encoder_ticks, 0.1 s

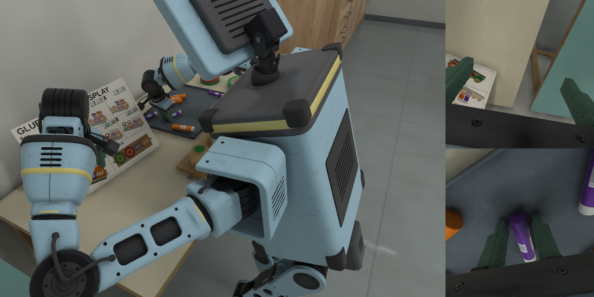R joints 111 18 -122 48 102 -77 133, 630 -286 19, -7 -24 -97, 97 -25 -1, 31. L joints 103 67 -47 123 97 -116 55, 394 341 307, 20 1 -98, 0 100 1, 110. Torso joints 455. Base. Camera -152 667 833, 36 -68 -64, -89 -45 -3
3309,2255,664,2589,3204,1168,3556,31,3219,2805,1513,3445,3155,731,2672,110,455,0,0,2048

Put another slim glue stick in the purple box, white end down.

3309,2255,663,2591,3204,1168,3558,27,3219,2805,1513,3445,3155,731,2672,110,455,0,0,2048
